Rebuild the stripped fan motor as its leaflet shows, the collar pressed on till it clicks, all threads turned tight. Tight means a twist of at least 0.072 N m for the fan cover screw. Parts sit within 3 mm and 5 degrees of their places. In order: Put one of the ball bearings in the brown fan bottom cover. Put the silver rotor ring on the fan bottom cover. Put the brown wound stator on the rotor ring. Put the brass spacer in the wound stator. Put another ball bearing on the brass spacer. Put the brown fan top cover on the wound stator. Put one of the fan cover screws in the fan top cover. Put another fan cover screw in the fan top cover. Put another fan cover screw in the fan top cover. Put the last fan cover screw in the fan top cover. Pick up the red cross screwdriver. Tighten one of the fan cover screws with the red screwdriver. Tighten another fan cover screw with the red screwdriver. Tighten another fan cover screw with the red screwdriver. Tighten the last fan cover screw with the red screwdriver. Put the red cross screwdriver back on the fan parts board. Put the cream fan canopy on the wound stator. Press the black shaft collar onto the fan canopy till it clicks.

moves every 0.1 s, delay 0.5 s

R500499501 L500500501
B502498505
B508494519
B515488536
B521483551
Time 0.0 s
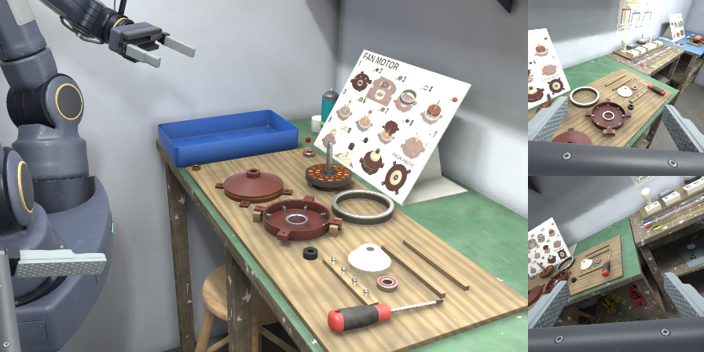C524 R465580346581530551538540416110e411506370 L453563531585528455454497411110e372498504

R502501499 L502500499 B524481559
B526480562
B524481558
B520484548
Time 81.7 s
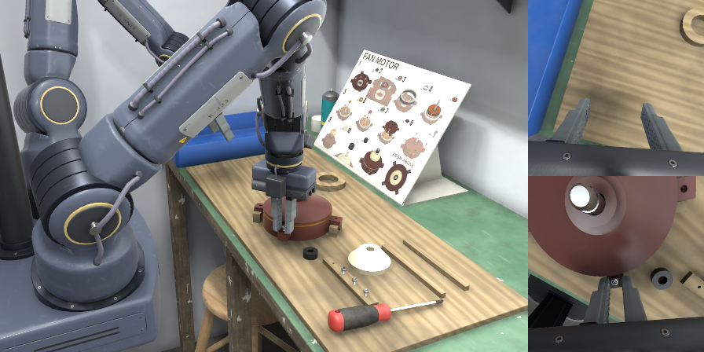C524 R506635480500600500589500454014e500525421 L473615561539588525555500416059e398504538

R521494478501500500508
R528500470
R531503466
R532505466
R532506466
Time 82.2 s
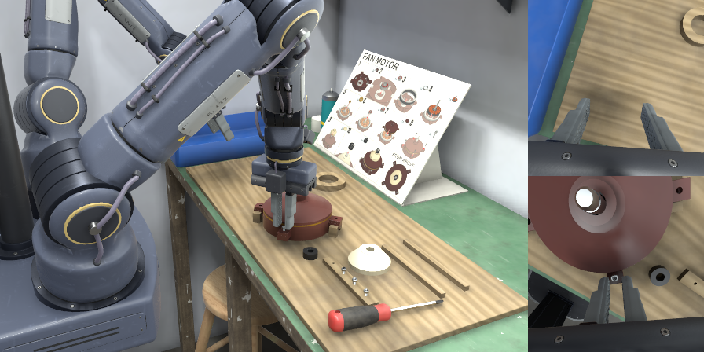C524 R506632479500600500589500454014e499523419 L473616561539588525555500416059e398504538

R528505470
R524504474499500500503
R514506483
R506508492
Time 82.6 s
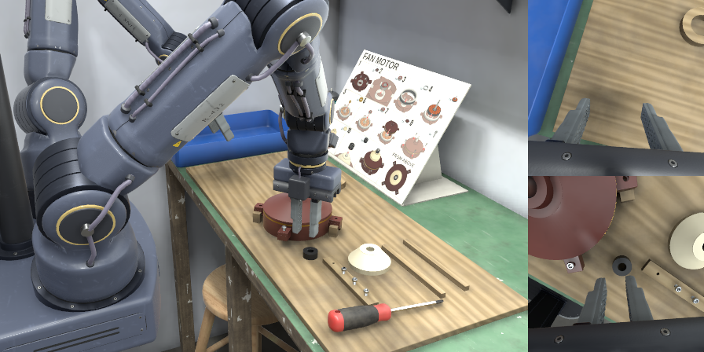C524 R517631468500600501589500454022e500523409 L473615561539588525555500416059e398504538

hold
R500501499
hold
hold
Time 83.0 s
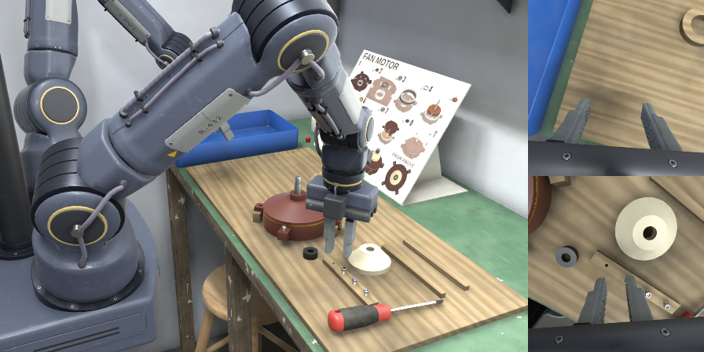C524 R530633455500600500589501454022e502526400 L473615561539588525555500416059e398504538

hold
hold
R499505499
R498509499
R498510500
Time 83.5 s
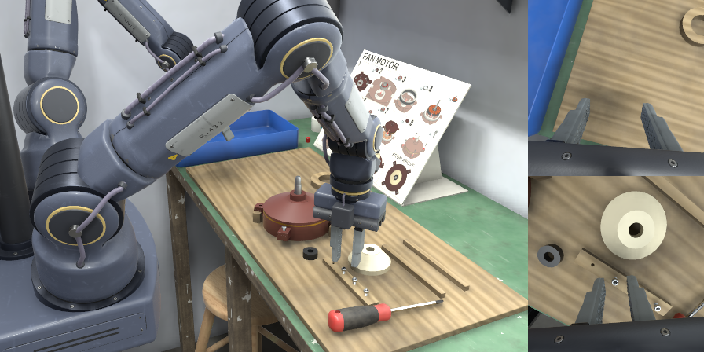C524 R532636453500600500589500454025e503528400 L473615561539588526555500416059e398504538

R499507500
R499504500
hold
hold
R499499499501500500475
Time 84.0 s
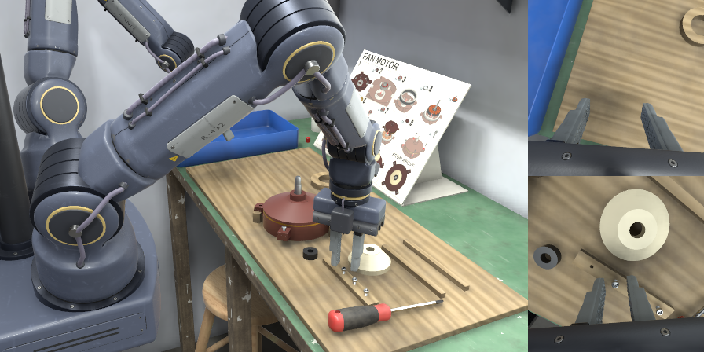C524 R531638453500600500589500454025e503528400 L473615561539588526555500416059e398504538

hold
hold
hold
hold
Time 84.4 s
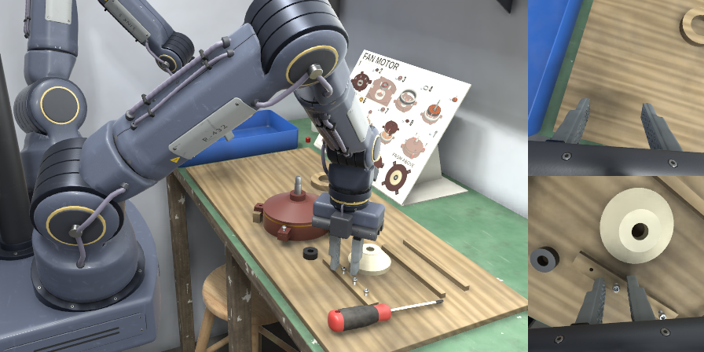C524 R531640453500600500589500454025e504530401 L473615561539588526555500416059e398504538

hold
hold
hold
hold
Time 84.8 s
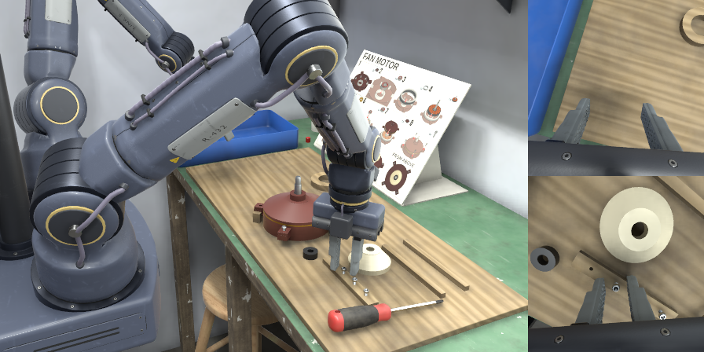C524 R531640453499600501589501454022e504530400 L473615561539588526555500416059e398504538

hold
R500488500
R499477502
R497470512
R496469525
R494476539
R493484549
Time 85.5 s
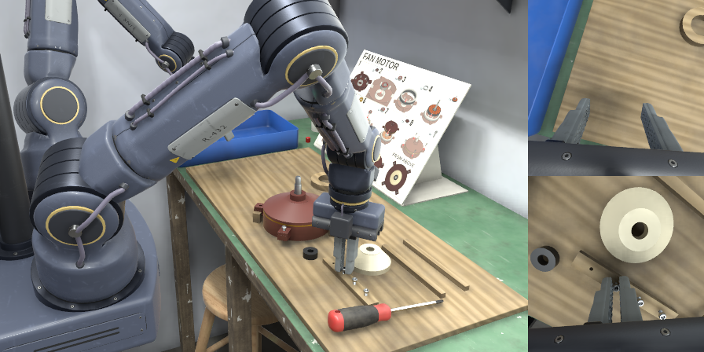C524 R531640453499600501589501454008e504530400 L473615561539588526555500416059e398504538

R491488554e504505539
R491489553500500499500
R492488552
R492488552
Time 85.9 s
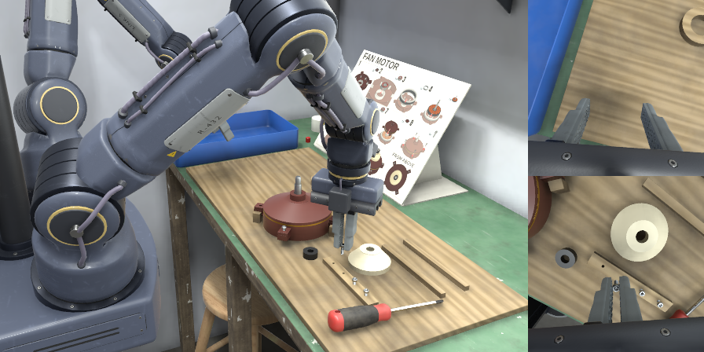C524 R531629459500600501589501454008e501525401 L472615561539588526555500416059e398504538

R492489552
R492489552
R492490552
R492494549
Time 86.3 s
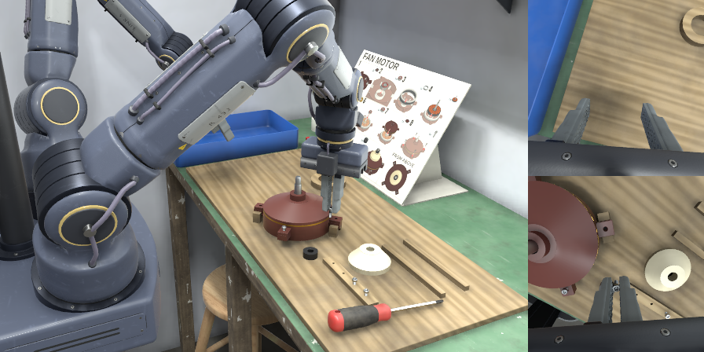C524 R527623481500600500589500454008e502527416 L473616561539588526555500416059e398505538

R495509533
R497522517
R499524505
R500518500
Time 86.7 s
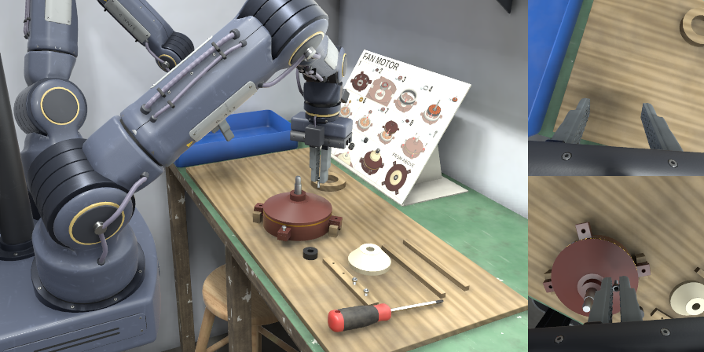C524 R524618504500600500589500454008e502532433 L473615561539588526555500416059e398505538

R500510499
R500503499
hold
hold
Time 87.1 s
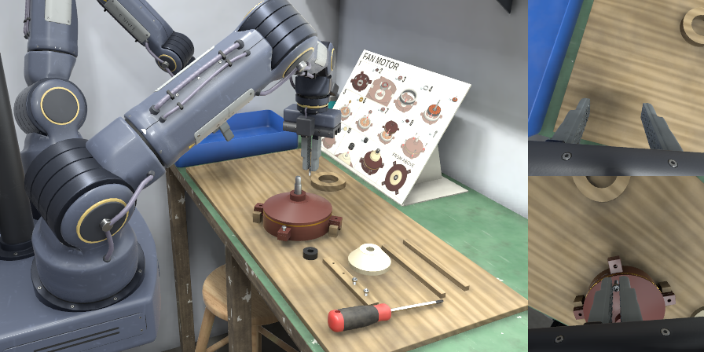C524 R521621519500600500589500454008e501540447 L472616561539588525555500416059e398505538

R499505498
R499511498
R499512498
R499510498
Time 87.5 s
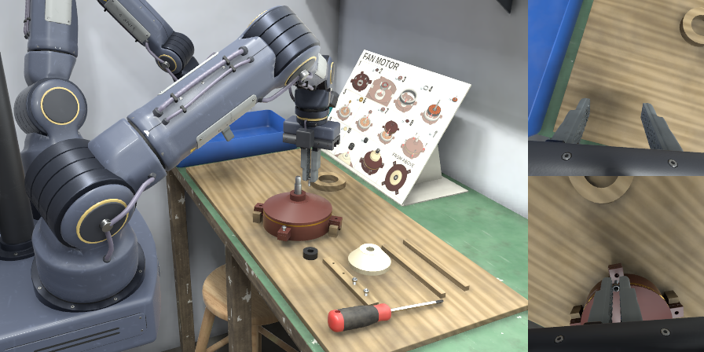C524 R521627520500600500589500454008e502542448 L472616561540588525555500416059e398505538

R500507499
R500505499
R500505499
R500505499
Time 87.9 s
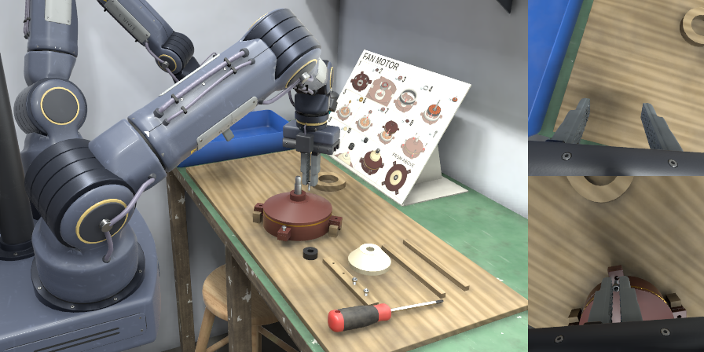C524 R521630520500600500589500454008e502543448 L472616561539588525555500416059e398505538

hold
hold
hold
R499501499
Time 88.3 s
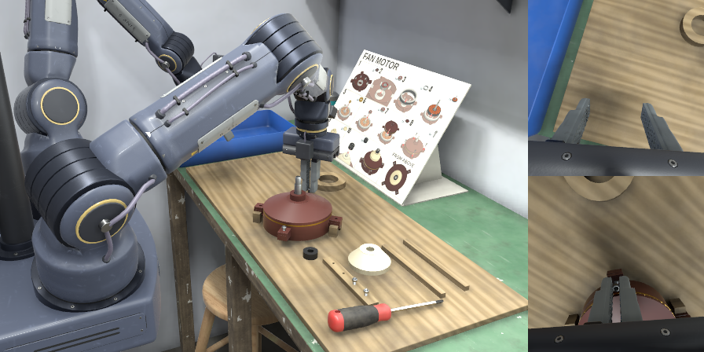C524 R521633520500600500589500454008e503545449 L472616561539588525555500416059e398505538

R499502499500499500510
R499502499500499500506
R500500499500500500500
hold
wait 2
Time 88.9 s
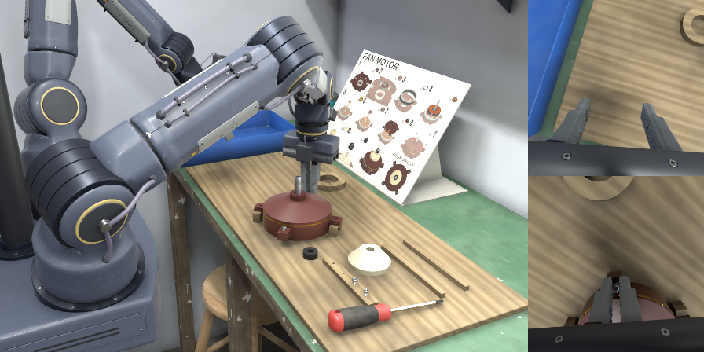C524 R521634520500600500589500454008e503546449 L472616561540588525555500416059e398505538

hold
hold
R499488499
R499476499
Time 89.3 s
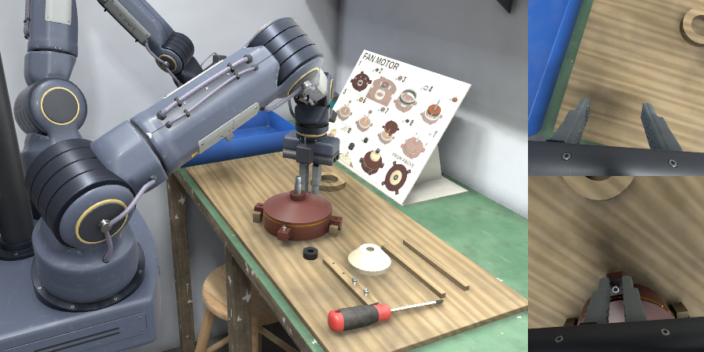C524 R521635520500600500589500455014e503546449 L472616561539588525555500416059e398505538

R500463497500501500500
R501456493500503500503e492478491
R503465480500510500500
R505480466500518500504
R508496454500524500500
R508508450500526500503
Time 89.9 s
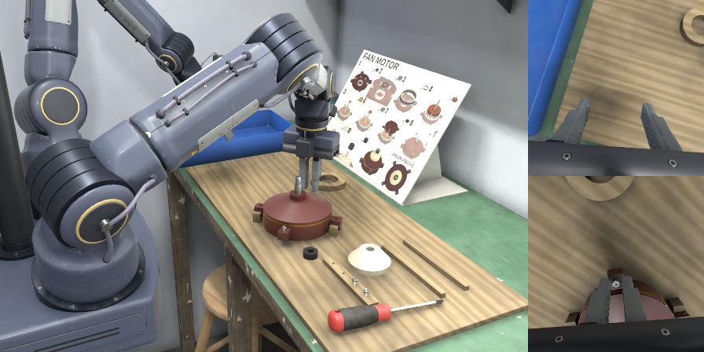C524 R521630520500600500589500455014e503544448 L472616561539588525555500416059e398505538

R509513448500527501500
R509514448500527501500
R508513449500527500500
R508513449500527500503
